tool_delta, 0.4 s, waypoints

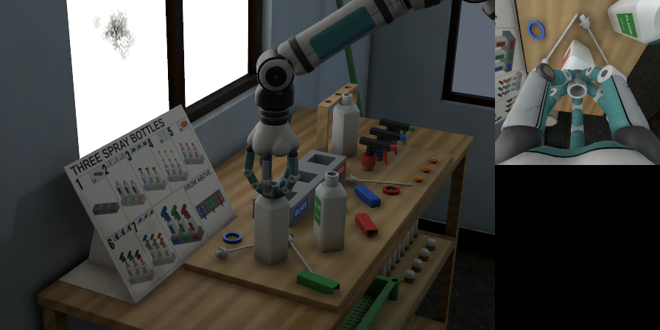R 56 699 1495, 0 100 0, 33 0 -95, 20, tips 0 -19 145, 18 -5 146, 10 14 145, -11 15 145, -17 -7 145. Base. Camera 882, 0 40 92, 100 -1 0

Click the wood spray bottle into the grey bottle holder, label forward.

R502500499500500500485t500519489i474507482m484479482r516478482l523510484 B500500500
